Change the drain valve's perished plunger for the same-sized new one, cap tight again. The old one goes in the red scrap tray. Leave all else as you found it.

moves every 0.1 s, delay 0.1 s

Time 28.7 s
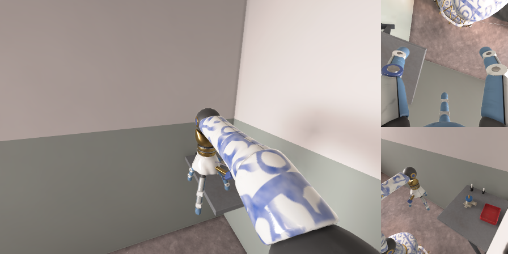C520 R513594342500600499402500483142t500418647i571541647m429541647e532545264 E490519

hold
R500498500
R500493500e500493500
R500486500e500485500
R500480500e500480500
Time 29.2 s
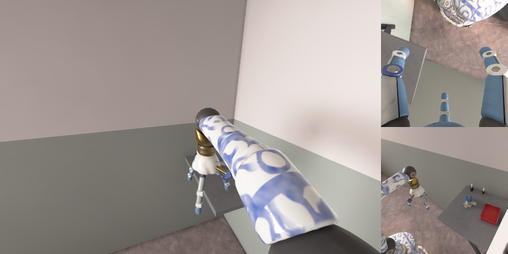C520 R513594342500600499402500483142t500418647i571541647m429541647e532546264 E490519

R500476500e500480501
R500474500e500480501
R500477500e500480501
R500480500e500480500
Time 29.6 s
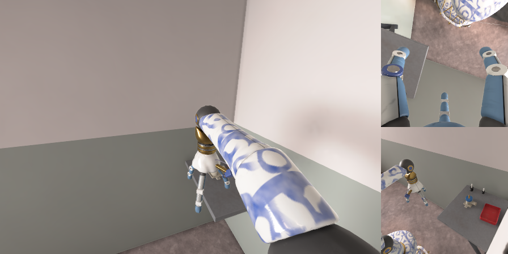C520 R513592342500600499402500482142t500418647i571541647m429541647e532546264 E490519

R500480500e500480500
R500481500e500480500
R500482500e500480500
R500480500e500480500
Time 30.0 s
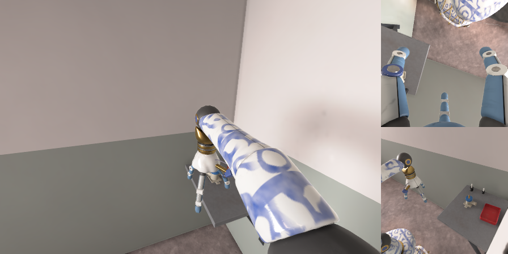C520 R513593342500600499402500482142t500418647i571541647m429541647e532546264 E490519

R500480500e500480500
R500481500e500480500
R500480500e500480500
R500482500e500480499
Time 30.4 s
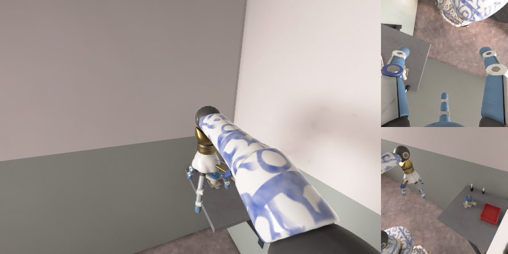C520 R513593342500600499402500483142t500418647i571541647m429541647e532546264 E490519

R500486500e500480498
R500492500e500487499
hold
hold
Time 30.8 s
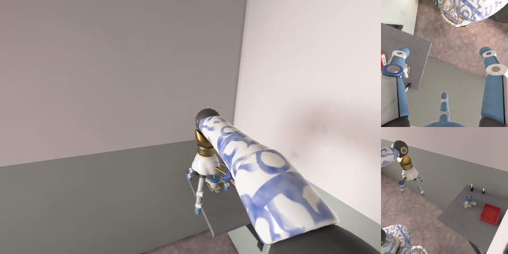C520 R513595342500600499402500483142t500418647i571541647m429541647e532545264 E490519

hold
hold
B501501499
B504504495
R500500500 B511509486
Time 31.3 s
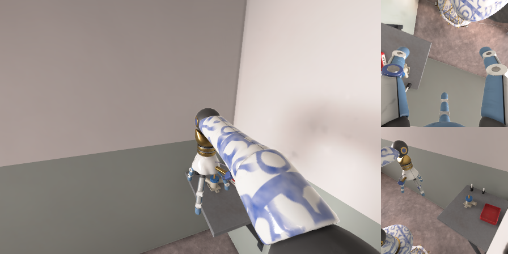C520 R513594342500600499402500483142t500418647i571541647m429541647e532545264 E490519

B519516476
B527522468
B533527461
B539531454
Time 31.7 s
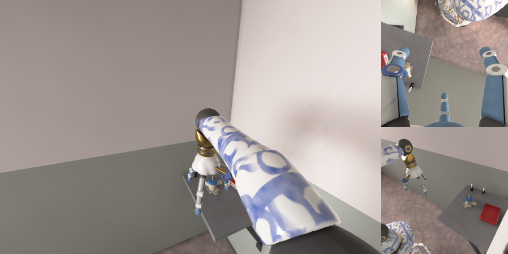C520 R513594342500600499402500483142t500418647i571541647m429541647e532545264 E490519

B542533449
B546536444
B549538442
B548538442
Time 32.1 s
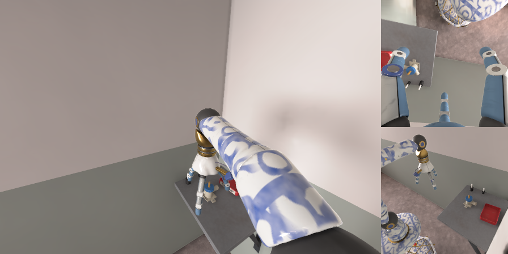C521 R513595340500600499402500483142t500418647i571541647m429541647e532545260 E490519

B547537444
B546536446
B542533450
B537530455
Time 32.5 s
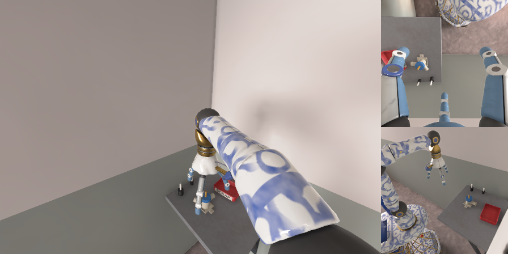C520 R513595342500600499402500482142t500418647i571541647m429541647e532545263 E490519

B531525462
B524520470
B517514479
B510509487
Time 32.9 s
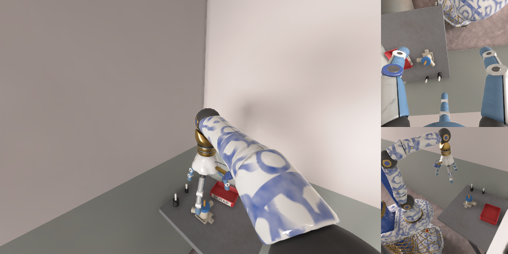C520 R513594342500600499402500482142t500418647i571541647m429541647e532545263 E490519

hold
hold
hold
hold
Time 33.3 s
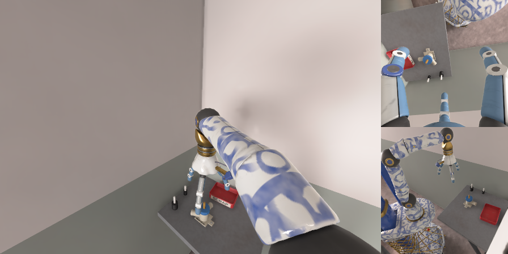C520 R513594342500600499402500483142t500418647i571541647m429541647e532545264 E490519

E500501
E499514
E498541
E496572
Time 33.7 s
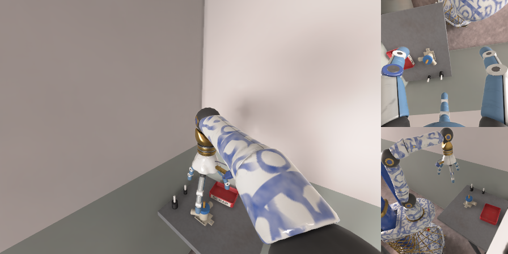C521 R513594342500600499402500482142t500418647i571541647m429541647e532545264 E490520

E494593
E494594
E495574
hold
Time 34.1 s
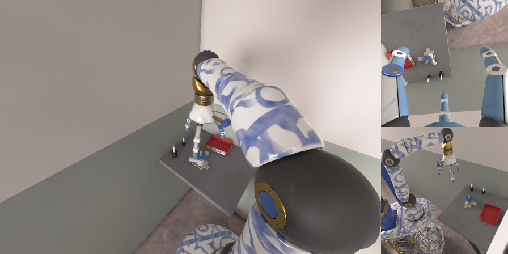C540 R511585343500600499402500481142t500418647i571541647m429541647e531536265 E489539

hold
hold
hold
hold
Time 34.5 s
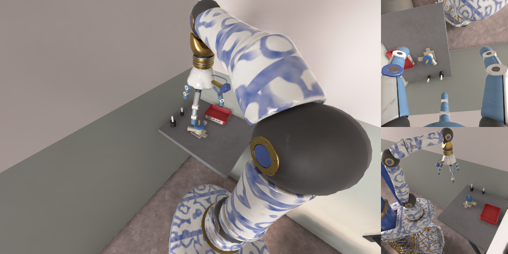C549 R510582345500600499402500480142t500418647i571541647m429541647e531532267 E488548

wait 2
R500502502500508500500t500505500i496498500m504498500
R500504504500517500500t500510500i491495500m509495500
R501507506500528500500t500511500i490494500m510494500
R501509508500537500500t500510500i491495500m509495500
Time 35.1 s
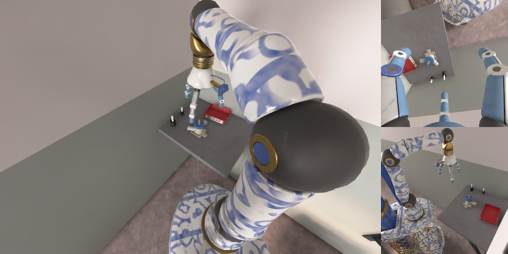C549 R510582345500600499400500492137t500423647i566538647m434538647e530532268 E488548

R501511511500545500500t500507500i491495500m509495500
R501513513500549500500t500506500i491495500m509495500
R502515515500550500500t500505500i491495500m509495500
R502517516501550500500t500506500i491495500m509495500
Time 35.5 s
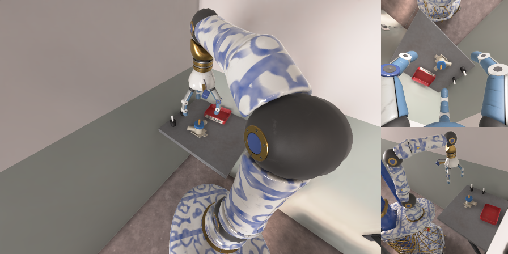C549 R510587350500600499415500553112t500435647i555532647m445532647e530532271 E488548

R501518516501550500500t500507500i491494500m509494500
R501518516500550500500t500508500i491494500m509494500
R502518516500549500500t500508500i496498500m504498500
R502518516501549500500t500508500i496498500m504498500
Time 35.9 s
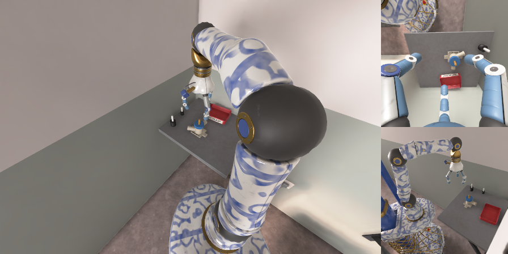C549 R511595357500600499476501597090t500443647i544525647m456525647e529533278 E488548

R501518516501550500500t500508500
R501518516501550500500t500499500i494497499m506497499
R502518516501550500500t500512498i480488495m520488495
R502518515501550500500t500503499i497498499m503498499
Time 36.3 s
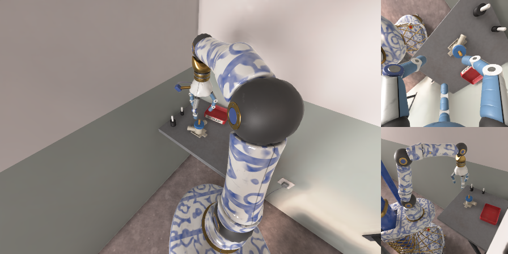C549 R511603364500600499550501587078t500451647i540523647m460523647e527535285 E488548

R501519515501550500500t500502500i505503501m495503501
R501519515501550500500
R502519514501550500500
R501520513501550500500
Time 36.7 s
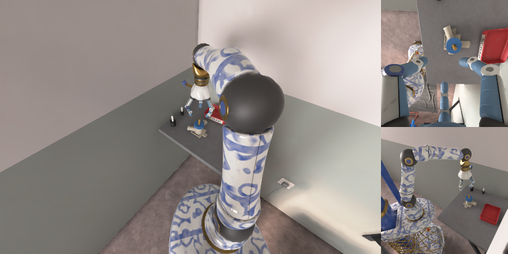C549 R512612371500600499596500529072t500454647i537522647m463522647e525537291 E488548

R501521512501550500500
R501521511501550500500
R501519510501550501500
R500517507501549501500
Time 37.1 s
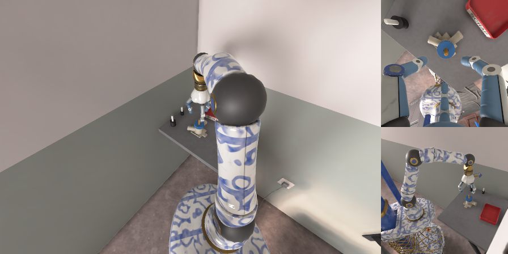C549 R513621376500600500589499455075t500454647i539523647m461523647e522540297 E488548

R501515504500542500500
R500513503500534500500
R500510501500524500500
R500507500501515500500
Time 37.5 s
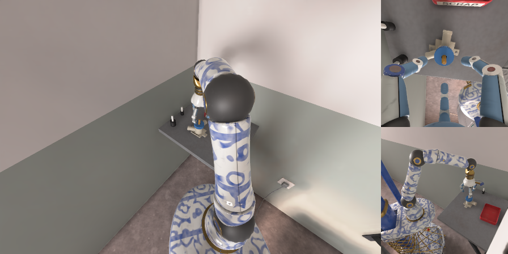C549 R513628378500600499544500410075t500454647i539523647m461523647e519542301 E488548

R500503500501506500500
hold
R500499500500500500500
hold
R500501500
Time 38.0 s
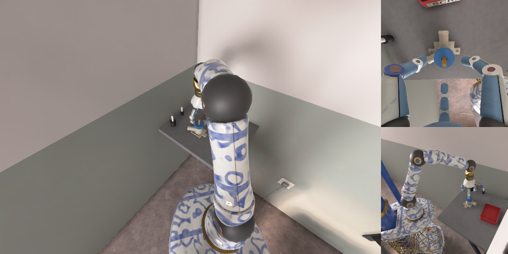C549 R513630379500600500531500405075t500454647i539523647m461523647e518542301 E488548

R501508501500504500500
R502515502500509500500
R502523502500510500500
R501527502500509500500
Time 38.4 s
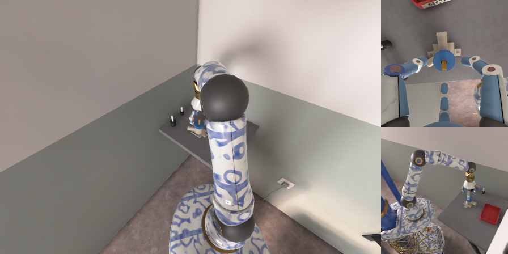C549 R513635379500600500523500403075t500454647i539523647m461523647e518543302 E488548

R500522501500508500500
R500515500500507500500e492505505
R500507500500505500500e493503502
hold
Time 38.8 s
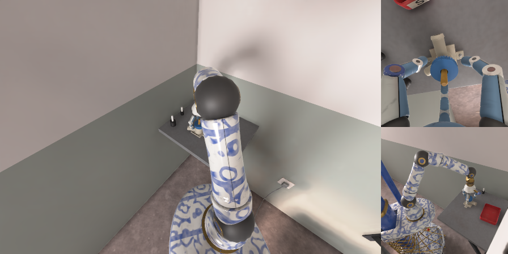C549 R513643379500600500512500401075t500454647i539523647m461523647e515545306 E488548

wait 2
Rt500503500i498498500m503498500
Rt500505500i496497500m504497500
Rt500505500i496497500m504497500
Rt500505500i495498500m505497500
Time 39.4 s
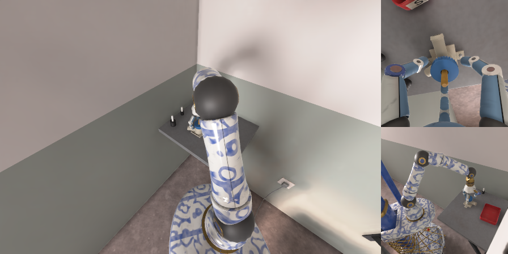C549 R513643379500600500511500401071t500456647i538522647m462522647e514545306 E488548

Rt500505500i495498500m505498500
Rt500505500i495498500m505498500
Rt500506500i495497500m505497500
Rt500506500i495497500m505497500
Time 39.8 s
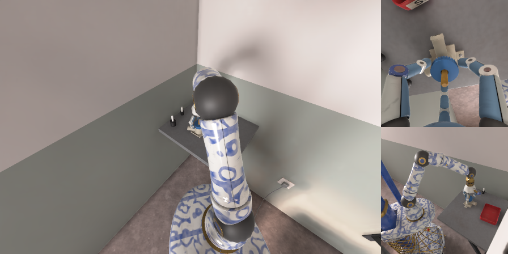C549 R513643379500600500511500401059t500462647i532519647m468519647e514545306 E488548

Rt500503500i495497500m501499500
Rt500507498i491495497m509495497
Rt500520493i476486489m525485489
Rt500531485i463478477m538478477
R500500500500499500500t500534483i461477474m540477474
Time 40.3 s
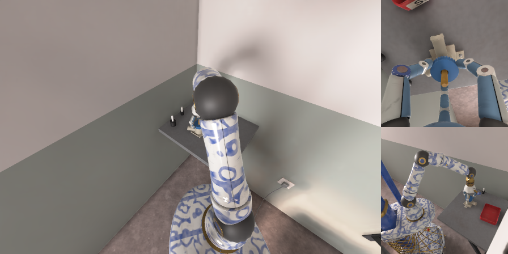C549 R513643379500600500511500401052t500466647i529517647m470517647e514545306 E488548

R501499500500497500500t500533484
R501499500500494500500m539478475
R501499500501488500500i462477475
R500499500501483500500
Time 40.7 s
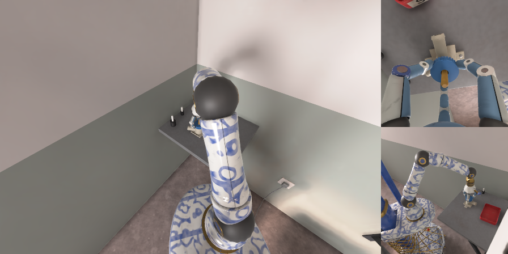C549 R514644379500600499515499401050t500467646i528518646m471516646e515546306 E488548

R499499499500474500500i465474476m542481475
R499499499500465500500
R499499499500455500500i467473477m543483475
R500498499500449499500
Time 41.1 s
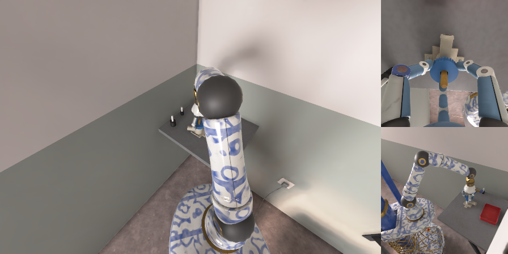C549 R514644379500600500550500413050t500467646i526519646m469514646e517545306 E488548

R500498500500446499500
R501499500500447500500
R501499500500447500500i464474475
R501498500500447500500
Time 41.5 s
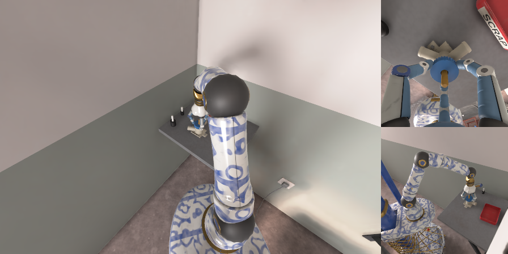C549 R513643379500600500596500474050t500467646i528517646m471516646e520545307 E488548

R501498500500447500500
R501499500500447500500
R501499500499447500500
R501498500499447500500
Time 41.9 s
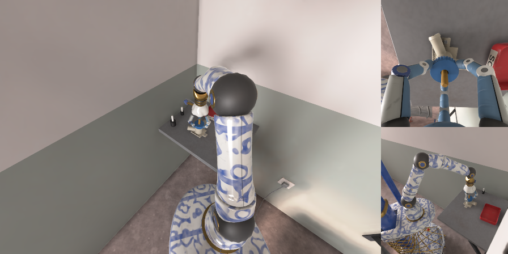C549 R513643379500600500586499551050t500467646i528517646m471516646e524544307 E488548

R501499501499447500500
R501499501500447500500
R501499501500447500500
R501499500499447500500
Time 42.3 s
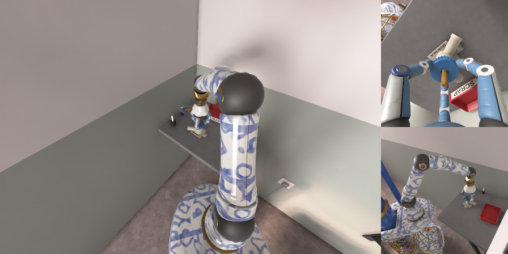C549 R514643379500600500523500597050t500467646i529516646m472516646e528544307 E488548

R501499500499447499500
R500499500499448499500e512502503
R500499500499447499500i461477475m538480476
R501499500500447500500
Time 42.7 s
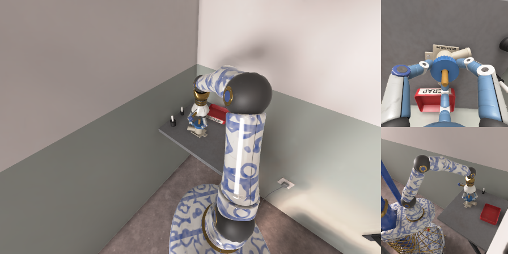C549 R514643379500600500446500584050t500467646i530516646m473517646e533545308 E488548

R501499500500447500500
R501499500500448499500
R500499500500447499500
R501499499500447499500
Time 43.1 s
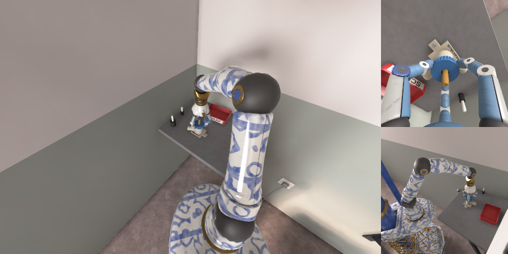C549 R513643380499600500402499520050t500468646i530517646m473518646e537546309 E488548

R501499499500448499500
R501499499500448499500
R501499499500447499500
R502499499500447499500
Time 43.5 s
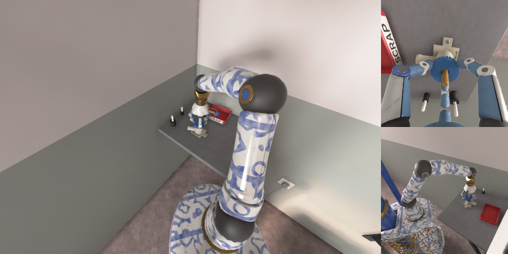C549 R513643379499600499417499444050t500468646i529517646m473517646e542547310 E488548

R502499499500447499500e515505503
R502499500501449499500
R502499500501455500500
R502500500500463500500
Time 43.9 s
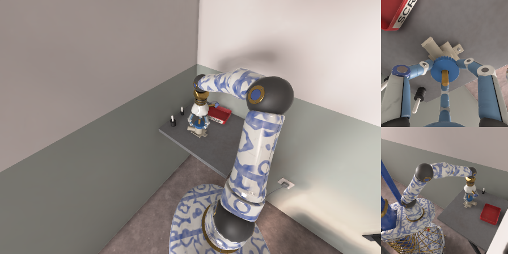C549 R513643379500600499482499402050t500468646i529517646m472517646e548549312 E488548

R503500500500473499500
R503499500501481499500
R503500500501490500500
hold
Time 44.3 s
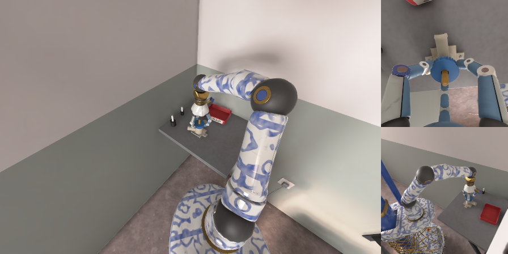C549 R513642379500600500525500403050t500468646i529517646m472517646e551551313 E488548

hold
R501500500500500500500
hold
R501500500
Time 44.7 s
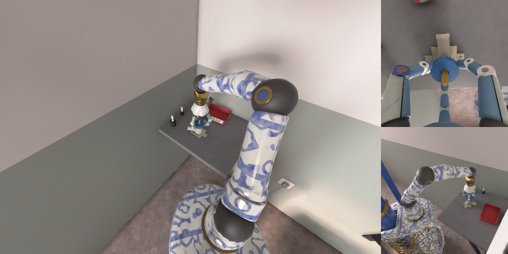C549 R513643379499600499529499404050t500468646i529517646m472517646e551551313 E488548

hold
R500500500500500500500
hold
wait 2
R501500500t500530486i463477477m537480478
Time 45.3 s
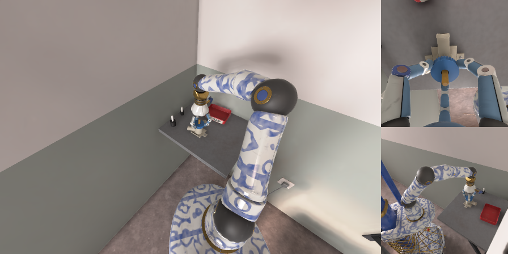C549 R513643379500600499529499404050t500468646i529517646m472517646e551551314 E488548

R502500500501501500500t500515495i480488493m519489493
R503499500501502500500t500499500i500500501m501500500
Ri501500500m500501500
R502500501500502500500t500499500i501501500m500501500
R501500500500503500500t500499500i502501500m500501500
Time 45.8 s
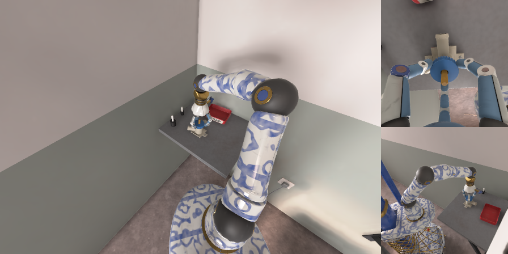C549 R513642379500600500527500404054t500465646i530518647m470518646e551551313 E488548

R501500500501507500500t500498500i503502500m499501500
R501500500501516500500t500494500i505503500m495503500
R500500500500526500500t500494500m494503500
R500500500500537500500t500496500
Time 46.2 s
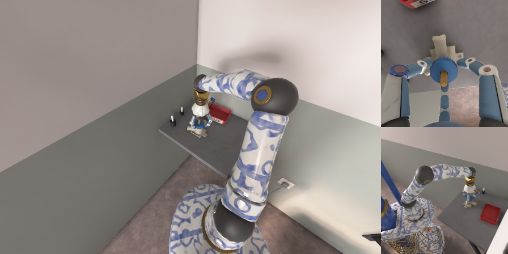C549 R514642379500600500515500401060t500462646i533519647m467520647e550550313 E488548

R500500500500546500500i502501500m498500500
R500500500500551500500
R499499500501553500500
R499500500501555500500
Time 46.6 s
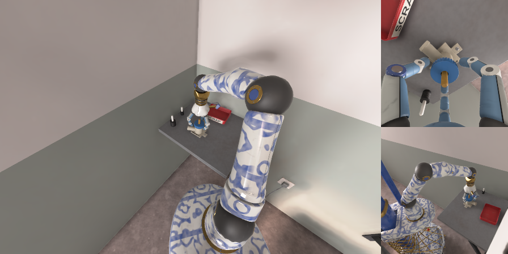C549 R514643379500600500452499412068t500458646i536521646m463521647e545548311 E488548

R500500500500555500500
R500500500500555500500
R500499500500555500500
R500499500501555501500
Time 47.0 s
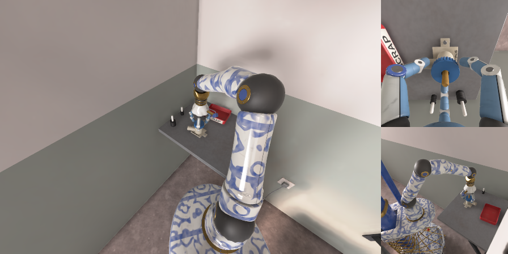C549 R513643379500600500403500477068t500458646i536521646m463521647e539546310 E488548

R500500500501555501500
R500500499500554500500
R500500500500554500500
R500500500500554500500
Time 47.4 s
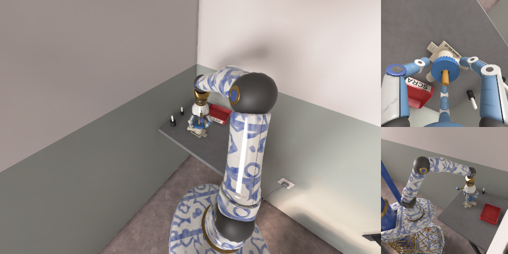C549 R514643379500600500418500557068t500458646i536521646m463521647e534545308 E488548

R500499500500555501500
R500499500500555501500
R500500500500555500500
R499500500500555500500
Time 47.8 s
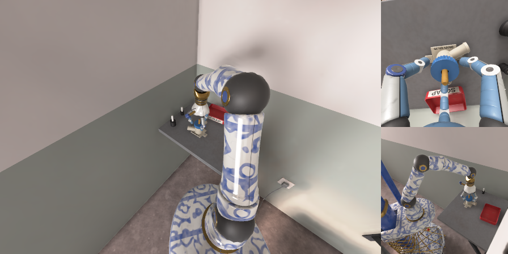C549 R514643379499600500487500599068t500458646i536521646m463521647e530544308 E488548

R500500500501554500500
R500500500501555500500
R500500500500554500500
R500500500500554500500
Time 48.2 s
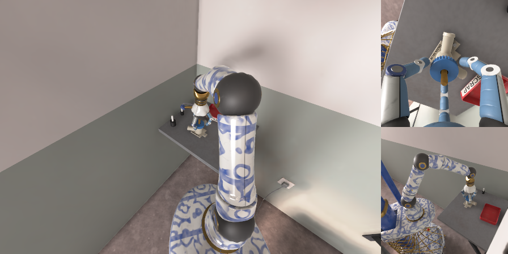C549 R513643380500600500565500576068t500458646i536521646m463521647e525544307 E488548

R500500500500555500500
R500499499501555500500
R500500500501555500500
R500500500500555501500e494500499
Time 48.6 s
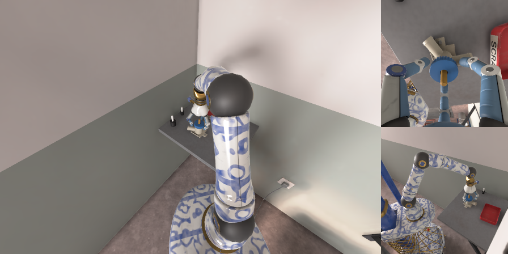C549 R514643379500600500600500504068t500458646i536521646m463521647e521544306 E488548

R500500500500555501500
R500500500500555500500
R499500500500553500500
R500500500500546500500
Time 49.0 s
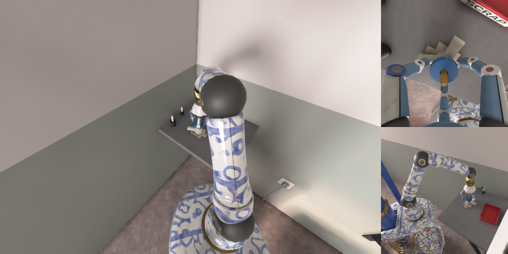C549 R514643380500600500570500428068t500458646i536521646m463521647e517545306 E488548

R500499499500537500500
R500499499500527500500
R500500500500518500500
R500500500500509500500
